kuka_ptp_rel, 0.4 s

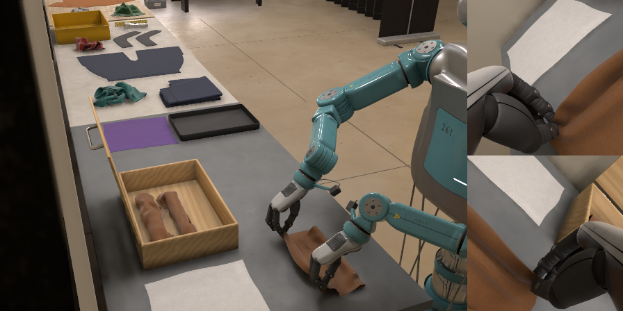R joints 62 24 -77 85 27 -67 66, 568 -101 894, 1 0 -100, 100 0 1, 0, tips 15 43 123, 21 56 125, 4 57 125. L joints 52 23 -64 88 19 -73 61, 560 114 892, 2 0 -100, -100 -5 -2, 0, tips 15 -44 122, 21 -56 124, 4 -53 123. Torso joints 371. Base. Camera 1070 892 1736, -30 -82 -48, -94 34 0

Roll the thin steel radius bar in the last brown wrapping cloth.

R: PTP_REL {A1 0.46, A2 3.17, A3 -0.89, A4 8.84, A5 -0.10, A6 -4.89, A7 3.44}
R: SET_thumb({thumb_x 0.5, thumb_y 1.0, thumb_z -0.1})
L: PTP_REL {A1 -1.29, A2 2.80, A3 0.52, A4 8.73, A5 -0.40, A6 -5.07, A7 1.78}
L: SET_thumb({thumb_x 0.0, thumb_y -2.0, thumb_z -0.3})
L: SET_index({index_x -0.2, index_y 1.1, index_z 0.3})
